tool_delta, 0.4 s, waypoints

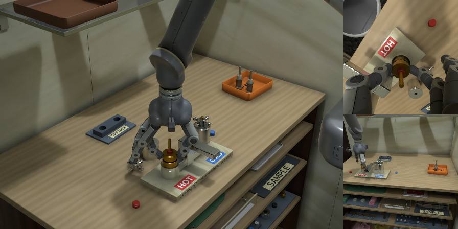R -2 762 1094, -1 100 0, -100 -1 2, 34, tips 0 -30 175, 30 98 176, 0 28 178, -30 95 176. Camera 860, 0 51 86, 100 0 0

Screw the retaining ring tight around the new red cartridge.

R499499500500500598485t500509497i500498501m500485496r500499500
